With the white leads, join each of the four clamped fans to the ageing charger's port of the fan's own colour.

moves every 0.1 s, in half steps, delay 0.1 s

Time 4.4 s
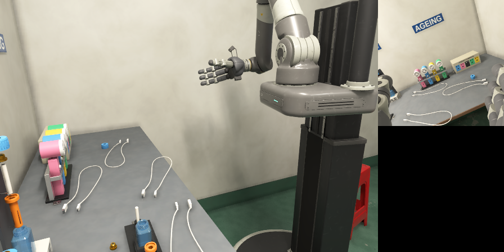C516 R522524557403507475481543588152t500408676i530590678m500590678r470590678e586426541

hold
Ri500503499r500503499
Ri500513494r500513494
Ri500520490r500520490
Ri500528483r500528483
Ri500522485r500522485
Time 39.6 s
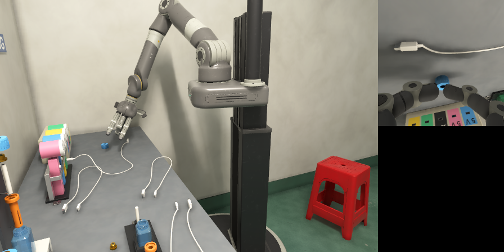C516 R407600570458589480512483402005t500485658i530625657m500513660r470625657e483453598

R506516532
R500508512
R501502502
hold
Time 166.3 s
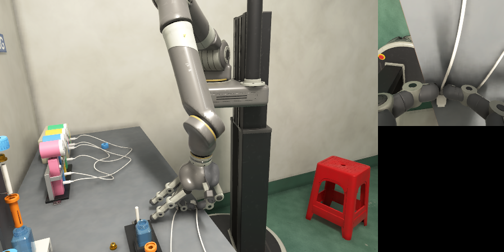C516 R502614420490597521402494482005t500485657i530625657m500513660r470624658e489460450

hold
hold
Rt500503501m500496500
Rm500495500
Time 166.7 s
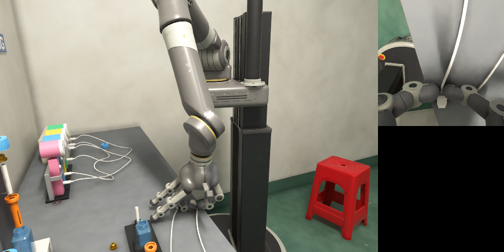C516 R502614420490597520402494482003t500486657i530625657m500512660r470624658e489460450

Rt500503501
Rt500503501m500495500
Rt500503501m500495500
Rt500504501m500495500
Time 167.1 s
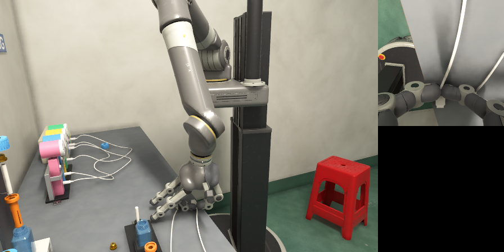C516 R502614420490597520402494482000t500488658i530625657m500509661r470624658e489460450

Rt500500499m500498499
Rt500503498i500497503m500493496r500499501
Rt500505497i500493506m500490494r500495504
Rt500506497i500493506m500489494r500491508
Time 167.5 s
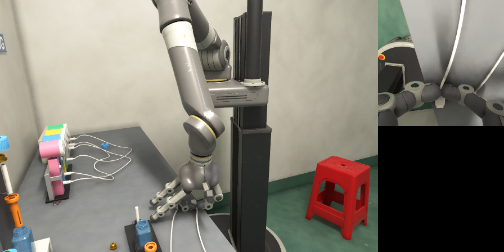C516 R502614420490597520402494482000t500488657i530622659m500509660r470622659e489460450

Ri500492506r500492507
Ri500492506r500492506
Ri500492506r500492505
hold
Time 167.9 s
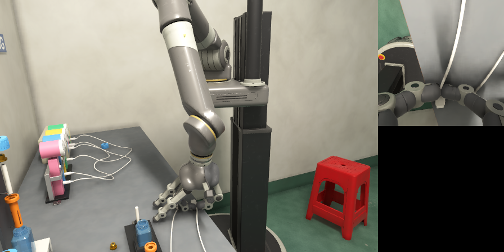C516 R502614420490597520402493482000t500488657i530617664m500509660r470609670e490460450

Ri500492506r500499500
R499504503t500508496m500486492r500504497
R499498503t500513492m500479486r500507496
R502490503t500515490i500492506m500475482r500507496
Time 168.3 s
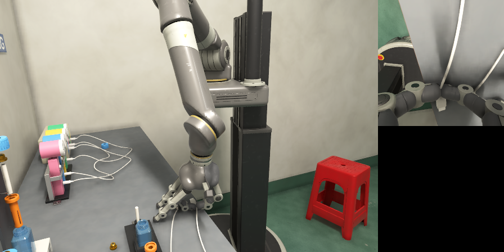C516 R502614420489597520402493482000t500488657i530615665m500508660r470604673e490460450

R502476503t500515490i500492505r500505497
R500466500t500514491i500494504m500477483
R500476500t500511494i500496503m500482488r500499501
Rt500507496i500493504m500487492r500497502
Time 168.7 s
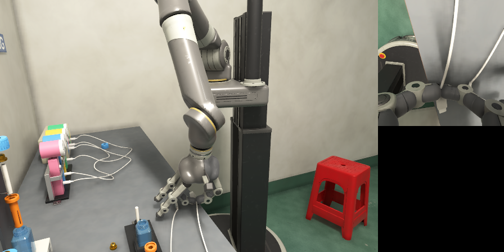C516 R502608421490597520402494482000t500489657i530607671m500508660r470608670e489456453

Ri500496502r500498501
Ri500499500m500487492
Ri500499500r500501499
Ri500508494r500506496
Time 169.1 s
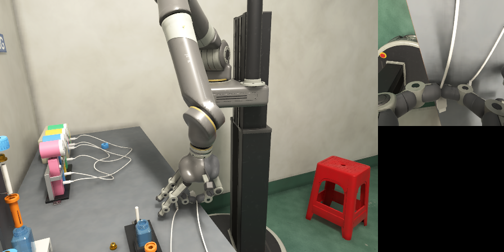C516 R502608421490597521402494482000t500488658i530603673m500508661r470603674e489456453

Ri500515490r500506496
Rr500506496
Ri500514489r500506496
Ri500512490
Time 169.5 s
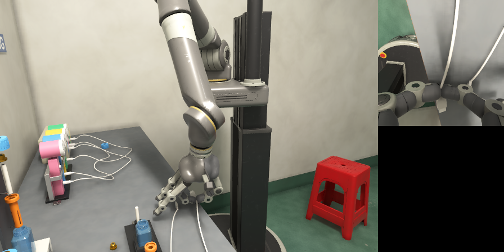C516 R502608421490597521402494482000t500488658i530618663m500508661r470606672e489456453

Rr500506496
Ri500505496r500506496
Rr500506496
hold
